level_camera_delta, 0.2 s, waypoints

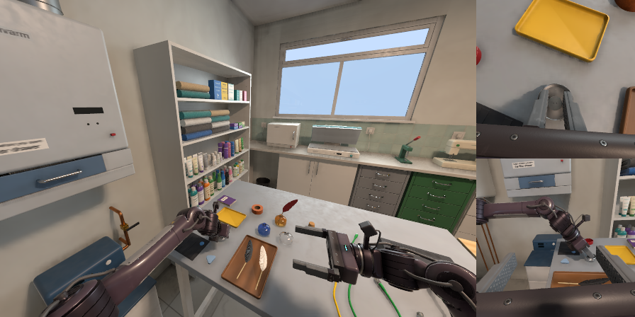R 165 361 337, -93 7 36, 36 -2 93, 110. L -80 560 585, 13 79 60, 98 0 -21, 19. Camera 587, 0 32 95, 100 0 0

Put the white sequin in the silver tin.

R500500500500500500500 L500502501500500500498
